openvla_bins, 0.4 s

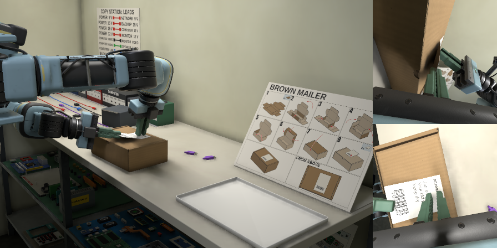R -155 26 1437, -24 84 49, 76 -15 64, 10. L -229 34 1383, 90 15 40, 20 -97 -10, 0. Base. Camera 495, 1 -96 -26

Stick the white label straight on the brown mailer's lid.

128 129 129 128 128 128 23 128 128 128 128 128 128 0 128 128 128
